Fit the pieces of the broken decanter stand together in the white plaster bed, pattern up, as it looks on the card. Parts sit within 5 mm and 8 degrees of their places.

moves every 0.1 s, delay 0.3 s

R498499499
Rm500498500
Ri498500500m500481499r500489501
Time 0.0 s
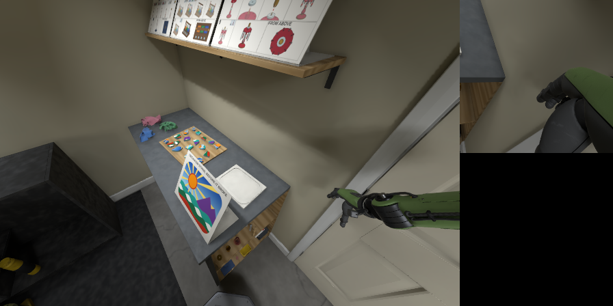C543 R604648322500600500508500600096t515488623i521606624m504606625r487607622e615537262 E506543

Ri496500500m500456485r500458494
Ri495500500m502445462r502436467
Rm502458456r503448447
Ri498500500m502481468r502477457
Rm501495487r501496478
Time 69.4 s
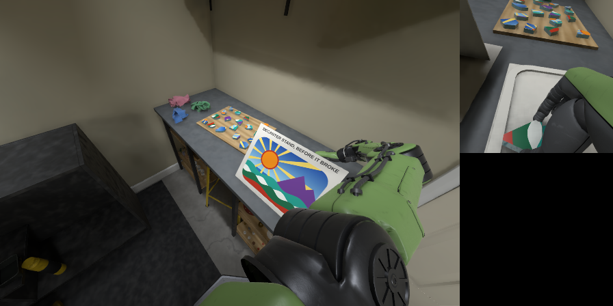C546 R602654368469593481449501586023t515519624i515571625m506545563r490543556e599573306 E460545

R498503498
R498502498501500499500
R498501498
hold
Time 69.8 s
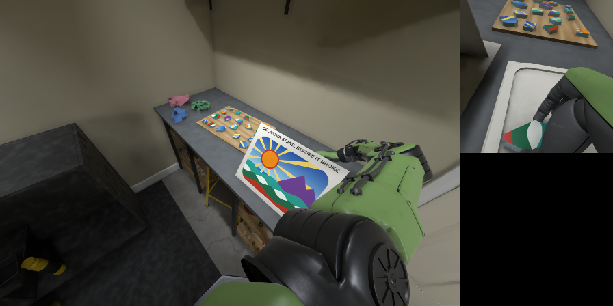C546 R602654368470593481449501586023t515519624i515571625m506545563r490543556e599573306 E460545

hold
hold
hold
hold
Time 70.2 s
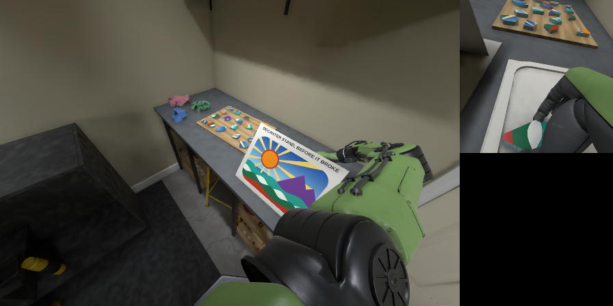C546 R602655368470594482449501586023t515519624i515571625m506545563r490543556e599573306 E460545

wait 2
R498500498t500506499i501494499
Rt500499500i500499500
Rt500498500i500501500
Rt500497500i500503500
Rt500497500i500504500
Rt500496500i500504500
R498499498t500499500i500504500m500499504r500499503
Rm500500506r500497506
R498497498m500500506r500497507
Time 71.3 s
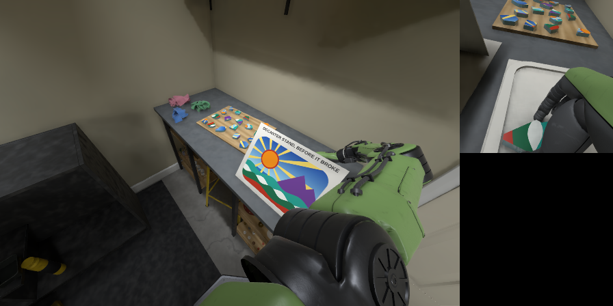C546 R602655368470594482449501586028t515516624i515574625m506545563r490543556e599573306 E460545

R498494498499500501500m500500506r500499506
R498491498498500502500m500499505r500500504
R499487499498499503500m500499504r500500503
R499487500498499503500
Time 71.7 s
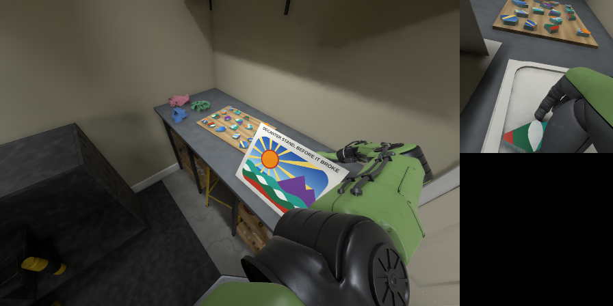C546 R602655368470594482449501586031t515515624i515578625m506544568r490540561e599573306 E460545

hold
hold
hold
R499495502503495498500t500497500i500504500
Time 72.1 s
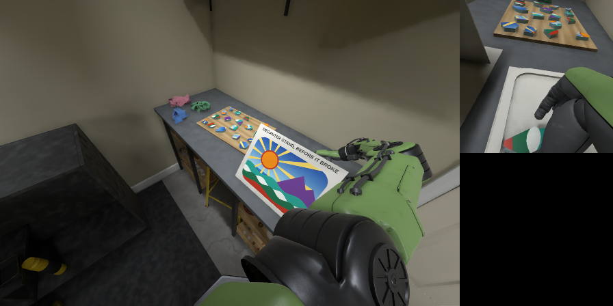C546 R602651368468592479448501585030t515515624i515578625m506543573r490540566e598573306 E460545

R499490506507490496500
R498485511511485494500
R498482513513481492500
R499478515515478491500
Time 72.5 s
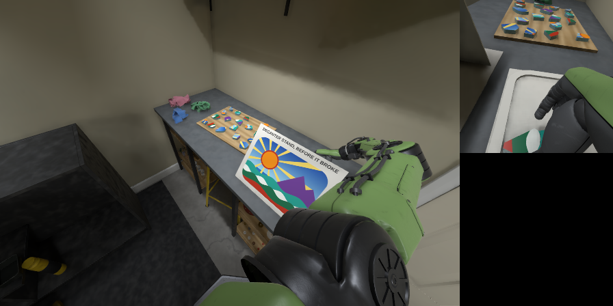C546 R602650369468593479446500584031t515515624i515579625m506543574r490540566e598572307 E460545

R499477515516477491500
R499477515517477491500
R498476515517478490500
R498476514516478490500
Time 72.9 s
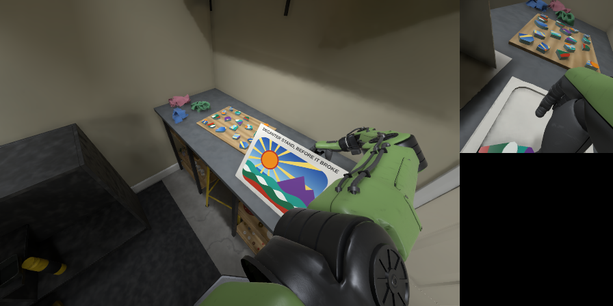C546 R603643375482598490427493568035t515512624i515582625m506543574r490540566e596569311 E460545

R498476514516478490500
R498479512515479491500
R498481511513482492500
R498485508510486494500
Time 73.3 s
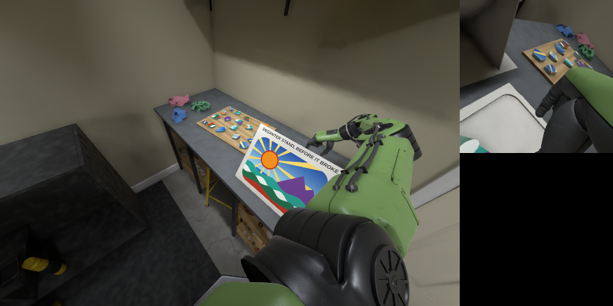C546 R603634383495599511408491539035t515512624i515582625m506543574r490540566e593565315 E460545

R498489505507490496500
R498494502504495498500
R498498499502498499500
hold
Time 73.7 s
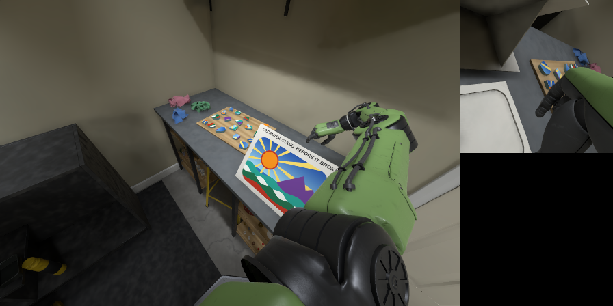C546 R603626389500596529401497512035t515512624i515582625m506543574r490540566e590562317 E460545

hold
R498500498
B504500500
B510500500
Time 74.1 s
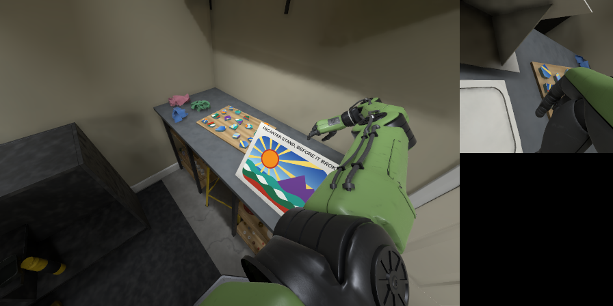C546 R604623390500595533400498507035t515512624i515582625m506543574r490540566e589561318 E460545

B518500499
B526500499
B534500498
B541500498
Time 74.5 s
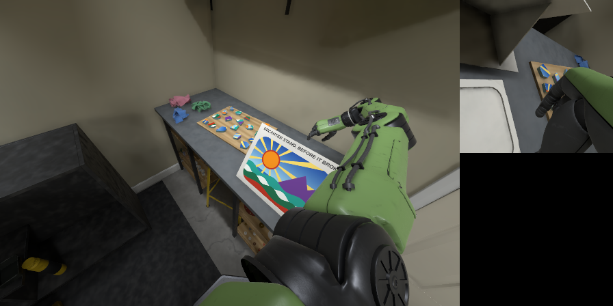C546 R603623390500594533400498507035t515512624i515582625m506543574r490540566e589561318 E460545

B547500498
B554500499
B559500499
B564500500
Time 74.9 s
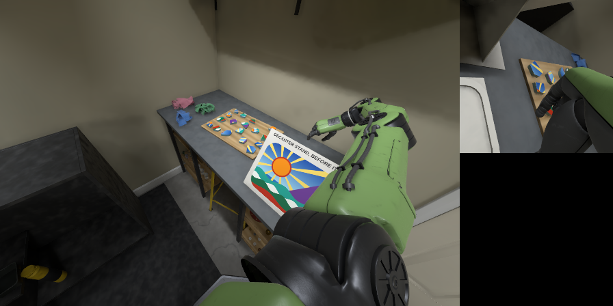C546 R604623390501594533400498507035t515512624i515582625m506543574r490540566e591561317 E460545

B568500500
B572500500
B573500500
B575500501
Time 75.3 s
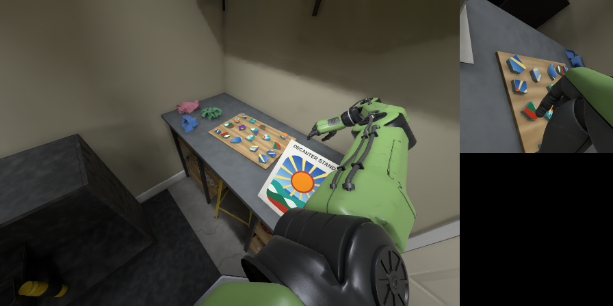C546 R604623390501594533400498507035t515512624i515582625m506543574r490540566e592561316 E460545

B577500501
B577500501
B575500501
B573500501
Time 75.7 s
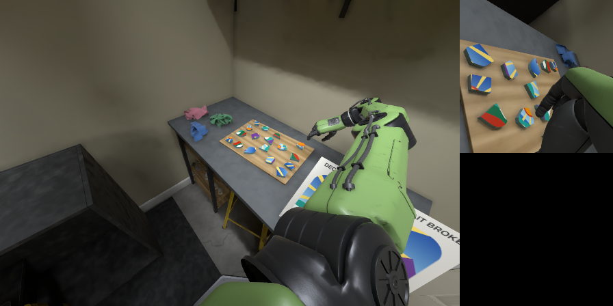C546 R604623390501594533400498507035t515512624i515582625m506543574r490540566e592561315 E460545

B572500500
B569500500
B564500500
R498500498 B559500501
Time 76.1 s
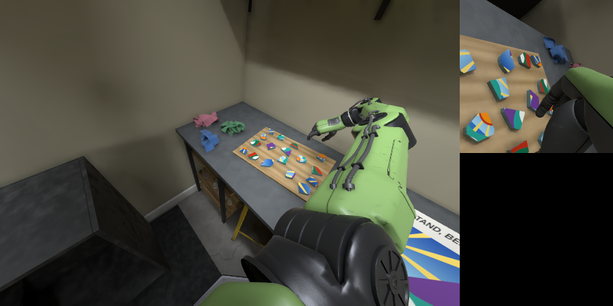C546 R604623390501595533400498507035t515512624i515582625m506543574r490540566e592561315 E460545

R499500497500500500500 B554500501
B548500500
B542500500
B535500500
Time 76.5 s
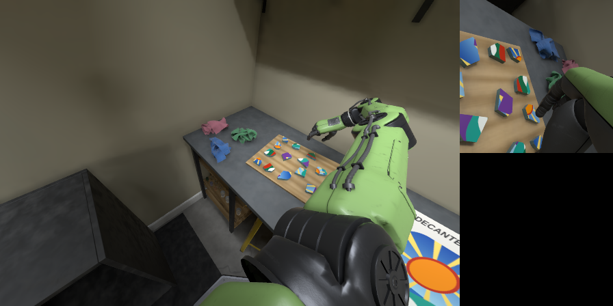C546 R604623390501595533400498507035t515512624i515582625m506543574r490540566e592561316 E460545

B527500500
B519500500
B512500500
B505500498
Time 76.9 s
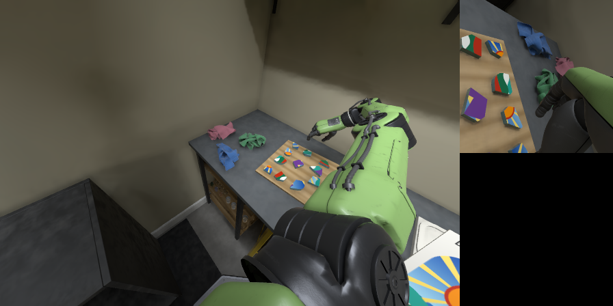C546 R604623390501595532400498507035t515512624i515582625m506543574r490540566e591561317 E460545

B501500487
B499500470
R501500497 B500500456
B500500456
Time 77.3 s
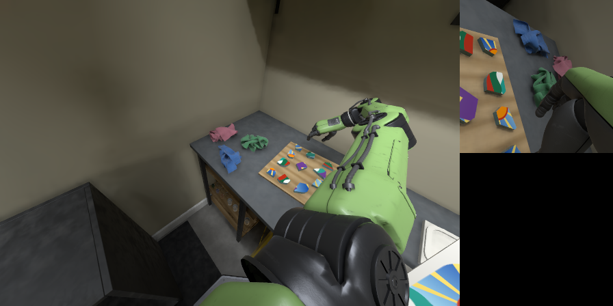C546 R604623390501595532400498507035t515512624i515582625m506543574r490540566e590561318 E460545

B500500468
hold
R484489480
hold
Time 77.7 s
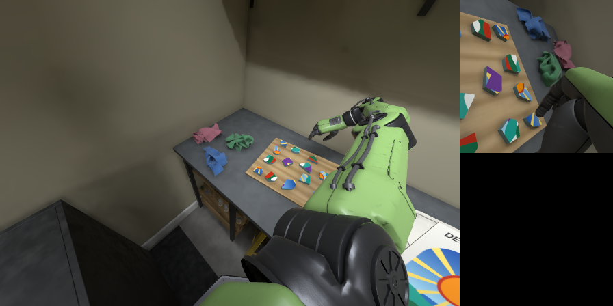C547 R604625387500595531400498507035t515512624i515582625m506543574r490540566e586561312 E460545

hold
R493499485
hold
hold
